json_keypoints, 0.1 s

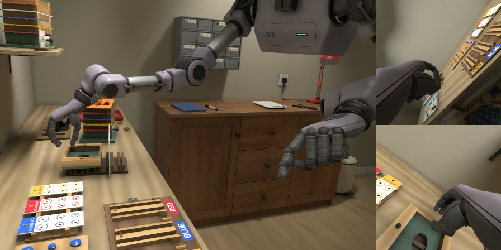R 712 -290 92, 0 1 -100, 94 -33 0, 24, tips 15 27 124, 22 67 126, 5 67 125, -11 40 66, -27 38 60. L 472 387 185, 43 30 -85, -90 25 -36, 0, tips 32 -78 94, 26 -110 121, 5 -40 64, -11 -38 59, -27 -36 54. Base. Camera 926 629 396, -58 -78 -26, -81 58 5
{"right": {"points": [712.1, -290.3, 211.8, 690.9, -282.4, 91.9, 732.8, -296.9, 91.7], "thumb": [14.9, 27.2, 124.2], "index": [22.2, 66.6, 125.6], "middle": [5.0, 66.7, 125.2], "ring": [-11.3, 40.2, 65.8], "little": [-27.1, 37.8, 59.7]}, "left": {"points": [420.7, 351.8, 287.7, 462.8, 390.0, 181.6, 480.8, 384.9, 188.7], "thumb": [32.4, -78.2, 94.0], "index": [26.5, -110.1, 121.2], "middle": [5.0, -40.1, 64.2], "ring": [-11.2, -37.7, 58.9], "little": [-26.8, -36.0, 54.4]}, "base": [0.0, 0.0, 0.000]}

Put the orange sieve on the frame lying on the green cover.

{"right": {"points": [712.5, -290.5, 227.7, 690.9, -282.5, 107.8, 732.7, -297.0, 107.5], "thumb": [14.8, 27.5, 124.2], "index": [22.4, 67.1, 124.9], "middle": [5.0, 66.8, 124.8], "ring": [-11.4, 40.2, 66.0], "little": [-27.4, 38.0, 59.3]}, "left": {"points": [420.5, 351.8, 287.7, 462.7, 390.1, 181.6, 480.7, 385.0, 188.7], "thumb": [32.3, -78.2, 94.0], "index": [26.7, -109.6, 121.0], "middle": [5.0, -39.9, 65.0], "ring": [-10.8, -37.7, 58.9], "little": [-26.9, -36.0, 54.3]}, "base": [-0.1, -0.1, 0.000]}
